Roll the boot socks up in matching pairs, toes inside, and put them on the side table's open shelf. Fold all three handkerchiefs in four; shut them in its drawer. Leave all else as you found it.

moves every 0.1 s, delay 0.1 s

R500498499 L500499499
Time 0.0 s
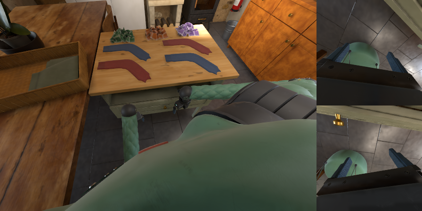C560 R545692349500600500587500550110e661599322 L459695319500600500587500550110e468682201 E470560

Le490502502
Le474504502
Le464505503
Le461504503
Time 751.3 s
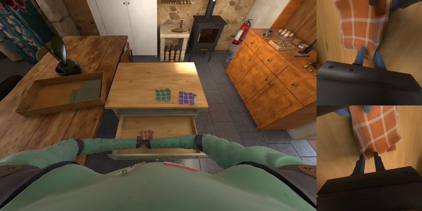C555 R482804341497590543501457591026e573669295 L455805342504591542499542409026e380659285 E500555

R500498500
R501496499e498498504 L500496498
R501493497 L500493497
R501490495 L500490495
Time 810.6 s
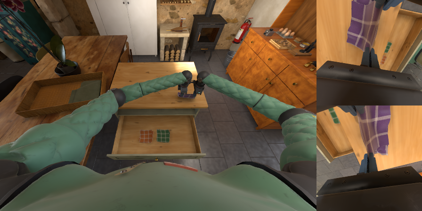C556 R580685401497600505506496600003e659611299 L554685403504600504495504400002e437624345 E500555

R499476504499498500500 L499476502499498500500
R499476504498498500500 L499475502499498500500e507488508
R499475503 L499475501
R499476502499499500500 L499476501498499500500
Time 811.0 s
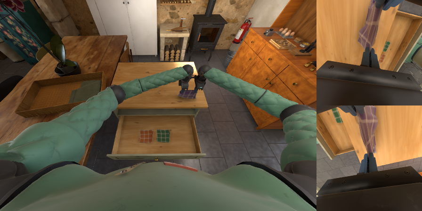C556 R580673404497600502503498600003e659607303 L554674405504600503497503400002e437618348 E500555

R499479501499499500500 L499479500
R499482501499499500500 L499482500499499500500
R499486501499499500500 L499486500
R499491500 L499491500499499500500
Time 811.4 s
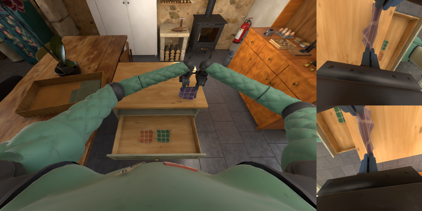C556 R580667405497600501502499600003e659605304 L554667405504600501498501400002e437616349 E500555

hold
hold
hold
hold
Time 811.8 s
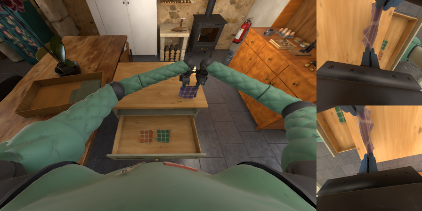C556 R580666405497600500502500600003e659604304 L554666405504600500499500400002e437616350 E500555

hold
hold
hold
hold
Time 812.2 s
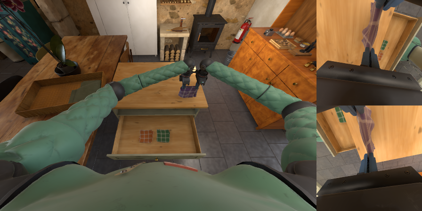C556 R580666405497600500502500600003e659604304 L554666405504600500499500400002e437616350 E500555

hold
hold
hold
hold
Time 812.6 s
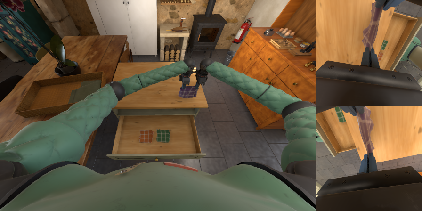C556 R580666405497600500502500600003e659604304 L554666405504600500499500400002e437616350 E500555

hold
hold
hold
hold
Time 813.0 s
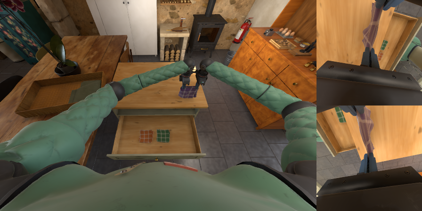C556 R580666405497600500502500600003e659604304 L554666405504600500499500400002e437616350 E500555

hold
hold
hold
L499498498
R498498495 L499498494501500500500
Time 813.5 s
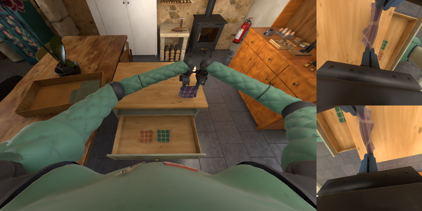C556 R580666405497600500502500600003e659604304 L554666405504600500499500400002e437616350 E500555

R498498489 L498498489
R498498480502500500500e506498493 L497498480501500500500
R497498472 L497499472502500500500
R497499465502499500500 L497500464503500500500
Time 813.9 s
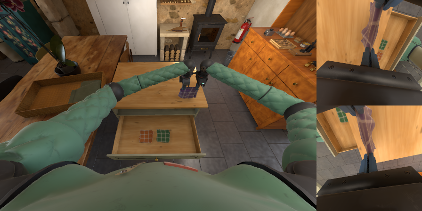C556 R579666399497600502502498600003e663603299 L553666399504600502499502400002e433618348 E500555

R495502461502499500500 L495501461503500500500
R494504460503500500500 L494505460502500500500
R493507460502500500500 L493508461502500501500
R491510462502500500500 L491511463502500501500
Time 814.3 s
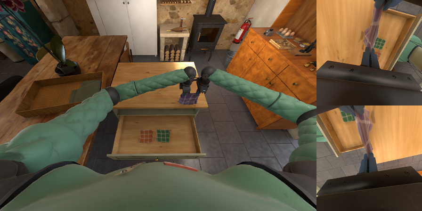C556 R577667383497600506501494600003e669603290 L551668384504600506499506400002e427624345 E500555

R491514463502500500500 L490513463502500500500e489512490
R490517466502500500500 L490516466502500500500e489512490
R491518470502500500500 L491519469502500500500e491513489
R493523475502500500500 L493524474502500500500
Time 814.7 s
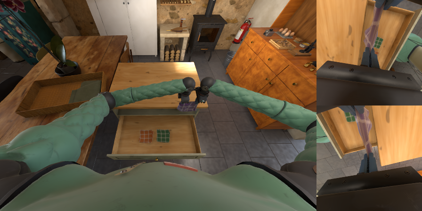C556 R574674369497600509501491600003e672605283 L547675369503599510499510400002e421630340 E500555

R494528479503500500500 L494528480502500500500
R495532487503500500500 L495532487502500500500
R496536492503500500500 L496536493503500500500
R498537496503500500500 L497538496503500500500
